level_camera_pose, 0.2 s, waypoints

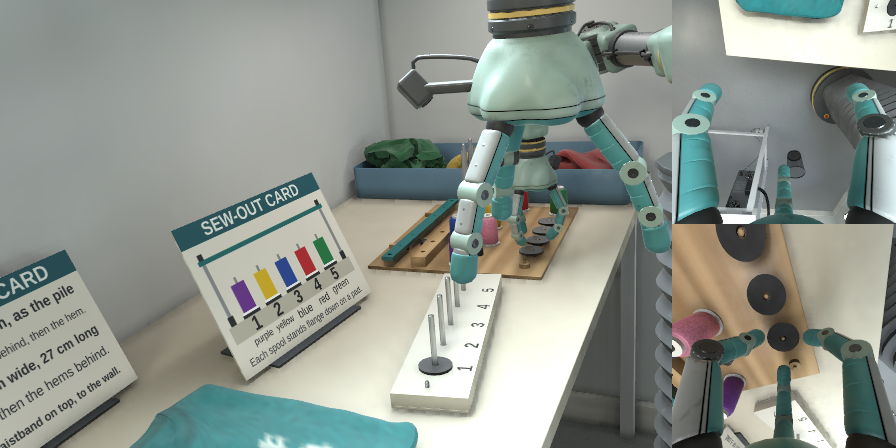R 319 451 1291, 0 100 0, 26 0 -97, 51, tips 0 -33 146, 29 17 147, -29 17 147. L 135 185 525, 0 100 0, -13 0 99, 142, tips 0 82 147, 71 -41 147, -71 -41 147. Camera 506, -3 29 96, 99 11 0
R580613573500600500526500403051t500500500i500500500m500500500 L534546381500600500487500599142t500500500i500500500m500500500

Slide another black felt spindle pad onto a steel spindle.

R579617573500600500526500403051 L534546381500600500486500599142
